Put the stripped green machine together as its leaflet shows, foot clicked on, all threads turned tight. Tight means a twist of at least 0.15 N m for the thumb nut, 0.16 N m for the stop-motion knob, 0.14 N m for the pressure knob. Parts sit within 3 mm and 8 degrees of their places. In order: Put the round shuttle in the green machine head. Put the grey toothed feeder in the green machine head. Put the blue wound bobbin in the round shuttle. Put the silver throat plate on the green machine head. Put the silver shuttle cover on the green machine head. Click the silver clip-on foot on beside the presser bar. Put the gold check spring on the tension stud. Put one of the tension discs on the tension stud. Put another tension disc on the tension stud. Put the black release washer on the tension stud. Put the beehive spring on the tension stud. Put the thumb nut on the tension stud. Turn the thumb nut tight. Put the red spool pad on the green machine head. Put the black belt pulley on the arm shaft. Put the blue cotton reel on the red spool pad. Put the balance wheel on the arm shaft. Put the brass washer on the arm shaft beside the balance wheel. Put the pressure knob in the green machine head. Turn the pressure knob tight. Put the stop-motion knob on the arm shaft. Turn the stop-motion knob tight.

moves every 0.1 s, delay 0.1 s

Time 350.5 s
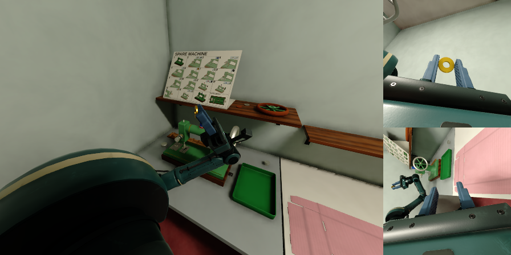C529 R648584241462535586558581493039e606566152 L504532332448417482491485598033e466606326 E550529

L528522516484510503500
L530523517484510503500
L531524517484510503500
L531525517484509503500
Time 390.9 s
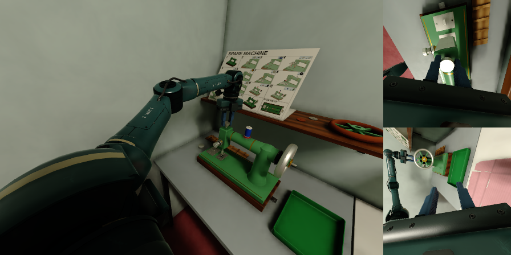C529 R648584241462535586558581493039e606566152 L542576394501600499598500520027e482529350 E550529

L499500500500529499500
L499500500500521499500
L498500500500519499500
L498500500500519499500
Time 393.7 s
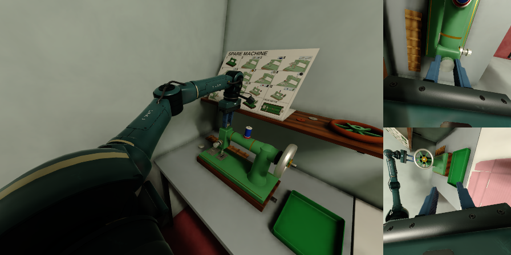C529 R648584241462535586558581493039e606566152 L542576393501600499422500437027e481532351 E550529

L497500504500546499500
L498500504501539499500
L498500504501528499500
L498500504501520499500
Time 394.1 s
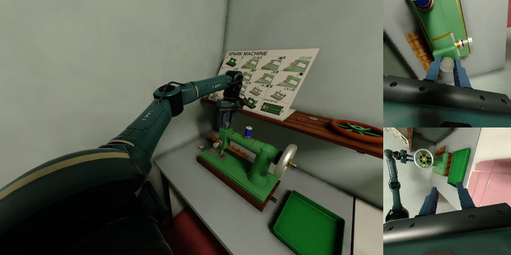C529 R648584241462535586558581493039e606566152 L542576393501600498401501487027e481533351 E550529

L498500504501519499500
L498500504501519499500
L499500504501521499500
L499500504501534499500
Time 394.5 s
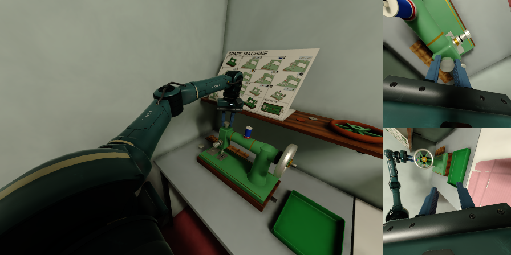C529 R648584241462535586558581493039e606566152 L542576393501600498401501516027e481533351 E550529

L499500504501544499500
L499500504501532499500
hold
hold
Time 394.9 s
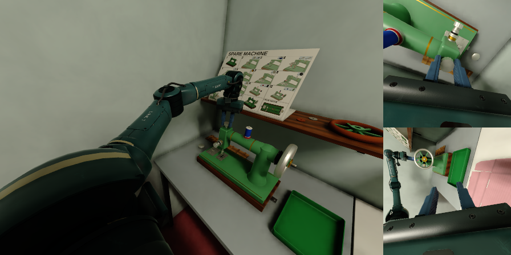C529 R648584241462535586558581493039e606566152 L542576393500600499420501559027e481533351 E550529

hold
L500501501500500500500
hold
hold
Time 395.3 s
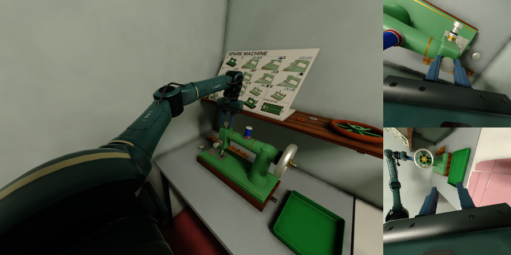C529 R648584241462535586558581493039e606566152 L542576393500600499420501560027e481533351 E550529

hold
L500500500500500500500
hold
hold
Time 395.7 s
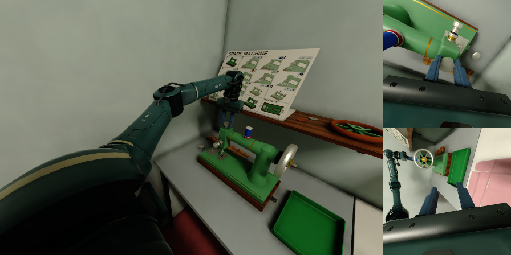C529 R648584241462535586558581493039e606566152 L542576393500600499420501560027e481533351 E550529

hold
L500500502500476499510
L500500503500452500507
L500500503500442500500
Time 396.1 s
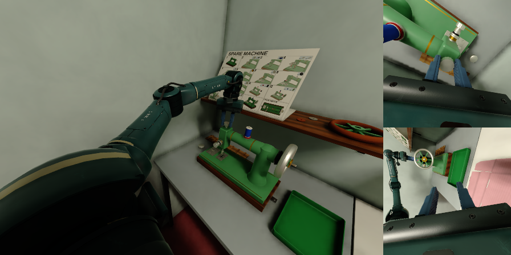C529 R648584241462535586558581493039e606566152 L542576393501600499414501551028e481533351 E550529

L500501501500443501500
L500500500500443501500
L500500500500442501500
L500500500500443501500
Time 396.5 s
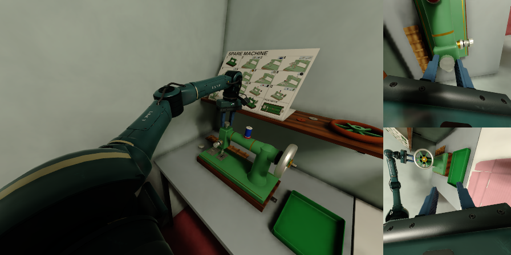C529 R648584241462535586558581493039e606566152 L542576394501600499409500459034e481533351 E550529

L500500500500443501500
L500500500500442501500
L500500500500442501500e499496499
L500500500501442501500
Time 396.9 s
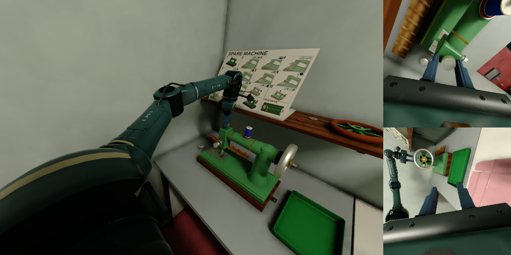C529 R648584241462535586558581493039e606566152 L542576394501600499469499405034e481533351 E550529

L500499500501443501500
L500500500500443501500
L500500500500442500500
L500500500500442501500
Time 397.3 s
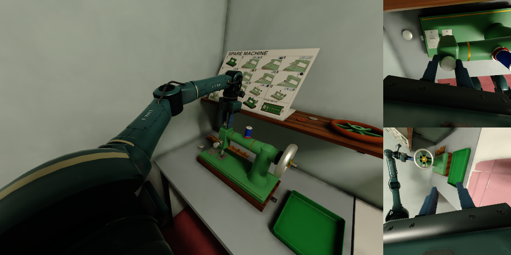C529 R648584241462535586558581493039e606566152 L542576394501600499540499409034e481532351 E550529

L500499500500442501500
L500500500500443501500
L500500500500443501500
L500500500500443501500
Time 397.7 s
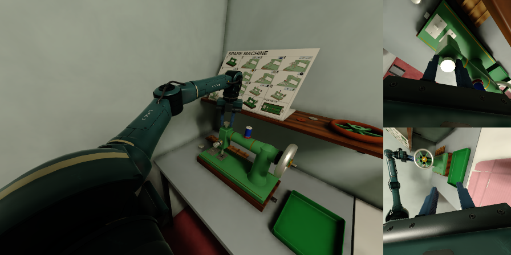C529 R648584241462535586558581493039e606566152 L542576394501600499598499480034e481532351 E550529

L500500500500443501500e499496499
L500500500500442501500
L500500500500442501500
L500501500500442501500
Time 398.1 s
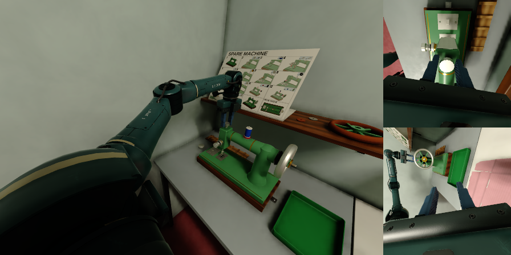C529 R648585241462535586558581493039e606566152 L542576394501600499581500559034e481531351 E550529

L500500500500443501500
L500500500500442501500
L500500500500447501487
L500500499500466500500
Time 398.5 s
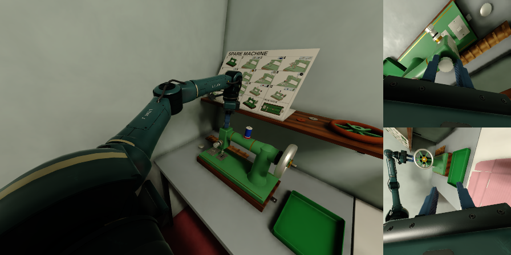C529 R648585241462535586558581493039e606566152 L542576394501600499510501599033e481531351 E550529

L500500501501492500500
L500500502500522500500
L500500502500544499500
L500500502500556499493
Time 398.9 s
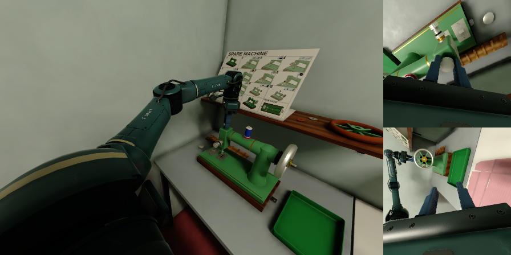C529 R648585241462535586558581493039e606566152 L542576394501600499513501599027e481531351 E550529

L500500502500558499504
L500500501500559499500e499499499
L500500501500559498500
L500500501500558498500
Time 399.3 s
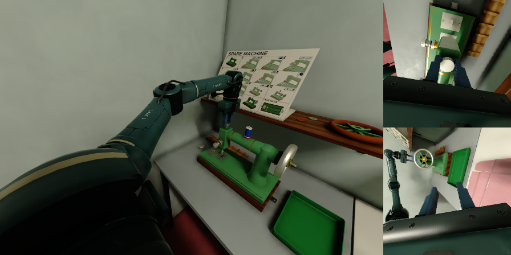C529 R648585241462535586558581493039e606566152 L542576394500600499575501566027e481531351 E550529

L499500501500558499500
L499500501501558499500
L499500501500554498500
L499500501500542499500
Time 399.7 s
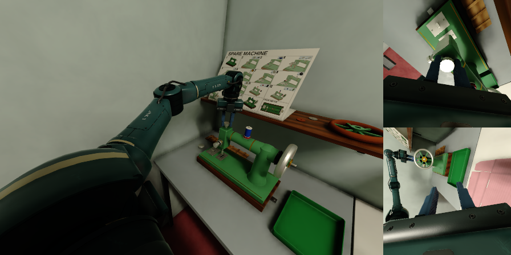C529 R648585241462535586558581493039e606566152 L542576394500600499599500487027e481532351 E550529

L499500501500528499500
L498500501500521499500
L498500501500519499500
L498500501500519499500
